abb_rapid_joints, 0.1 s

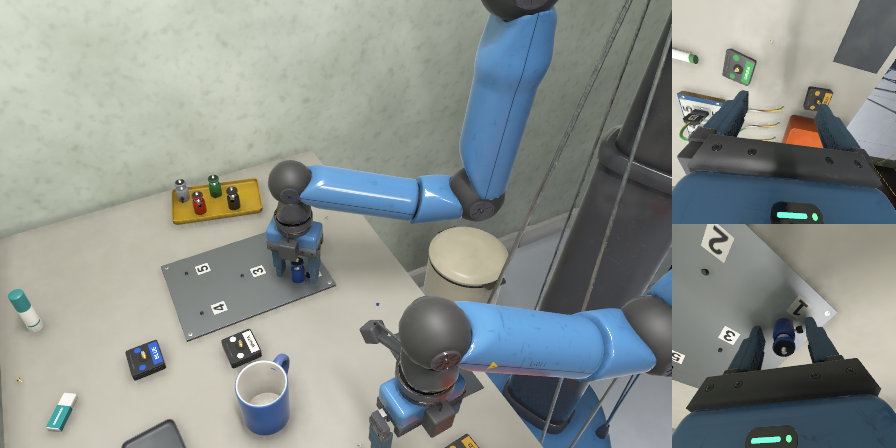R joints 47 -7 109 0 -103 -74, 294 -442 29, 0 0 -100, -45 89 1, 58. L joints -36 20 94 0 -114 107, 457 -59 133, 0 -1 -100, -95 32 0, 94. Torso joints 702. Base. Camera 779 92 834, -54 -49 -69, -67 75 0
T_ROB_R: MoveAbsJ [46.6,-6.6,108.9,0.0,-102.6,-73.5], vmax, fine, tool0;
T_ROB_R: g_MoveTo 57.5;
T_ROB_L: MoveAbsJ [-36.0,20.4,94.0,0.2,-114.1,107.2], vmax, fine, tool0;
T_ROB_L: g_MoveTo 94.0;
Set_torso [702.2];
Set_base [0.0,0.0,0.0];

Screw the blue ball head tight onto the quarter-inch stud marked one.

T_ROB_R: MoveAbsJ [46.7,-6.7,108.9,0.1,-102.3,-101.1], vmax, fine, tool0;
Set_base [0.0,-0.1,0.0];
